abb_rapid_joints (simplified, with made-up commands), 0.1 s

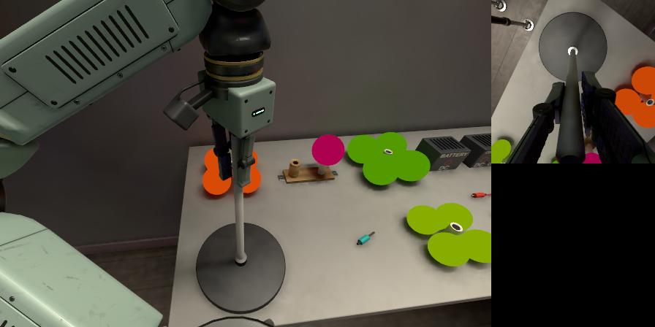R joints -63 111 43 121 44 114 161, 492 -24 322, 0 0 -100, 84 54 0, 18. Torso joints 609. Base. Head -6 42. Camera 239 -9 565, 74 -8 -67, -11 -99 0
MoveAbsJ [-63.3,110.9,43.4,120.6,44.2,113.8,160.9], v10, fine, tool0;
g_MoveTo 18.3;
Set_torso [608.6];
Set_base [0.0,0.0,0.0];
Set_head [-6.1,42.0];

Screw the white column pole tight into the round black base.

MoveAbsJ [-63.3,110.9,43.3,120.6,44.3,113.9,161.1], v20, fine, tool0;
g_MoveTo 28.2;
